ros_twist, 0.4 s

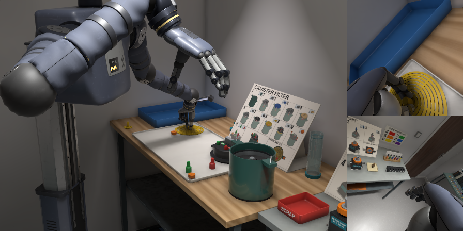R 448 -278 1361, 0 0 -100, 100 0 0, 96, tips 15 -12 123, 21 106 124, 4 106 125, -13 107 122, -28 104 102. L 125 810 874, 0 0 -100, 49 -87 0, 11, tips 15 -31 125, 24 -55 126, 7 -60 125, -10 -40 66, -21 -40 60. Base. Camera 667 -1116 1578, -29 91 -31, 95 31 -1

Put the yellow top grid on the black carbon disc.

right_twist: {linear: {x: 0.000, y: 0.000, z: 0.000}, angular: {x: 0.00, y: 0.00, z: 0.00}}
right_gripper: {position: 0.096}
right_thumb: {thumb_x: 0.000, thumb_y: 0.000, thumb_z: 0.000}
right_index: {index_x: 0.000, index_y: 0.000, index_z: 0.000}
right_middle: {middle_x: 0.000, middle_y: 0.000, middle_z: 0.000}
right_ring: {ring_x: 0.000, ring_y: 0.000, ring_z: 0.000}
right_little: {little_x: 0.000, little_y: 0.000, little_z: 0.000}
left_twist: {linear: {x: 0.000, y: 0.000, z: 0.014}, angular: {x: 0.00, y: 0.00, z: 0.00}}
left_gripper: {position: 0.000}
left_thumb: {thumb_x: 0.000, thumb_y: -0.016, thumb_z: -0.005}
left_index: {index_x: -0.002, index_y: -0.001, index_z: -0.001}
left_middle: {middle_x: 0.000, middle_y: 0.006, middle_z: -0.002}
left_ring: {ring_x: 0.000, ring_y: 0.000, ring_z: -0.008}
left_little: {little_x: 0.000, little_y: -0.001, little_z: -0.005}
cmd_vel: {linear: {x: 0.000, y: 0.000}, angular: {z: 0.000}}
